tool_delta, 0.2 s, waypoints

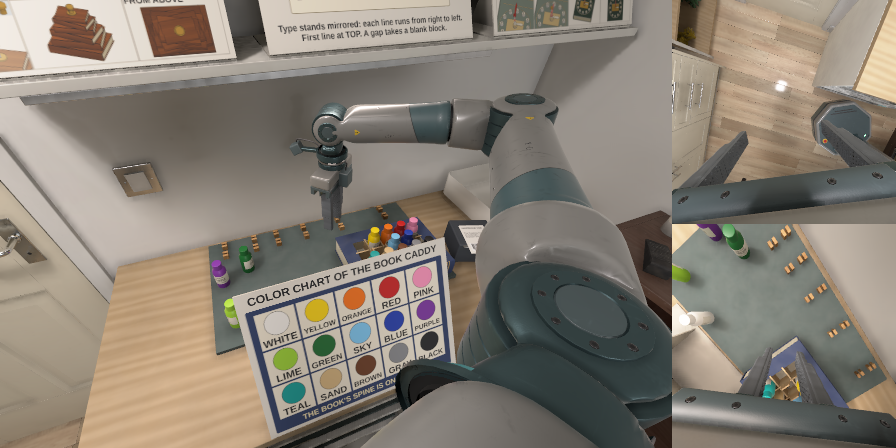R -7 522 598, 0 100 0, 42 0 91, 40. L -655 364 -200, 0 100 0, 71 0 71, 128. Base. Head -45 42. Camera 696, 0 67 74, 100 0 0

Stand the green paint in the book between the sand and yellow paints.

R557462505500501500500 L499500500500500500500 B500500500
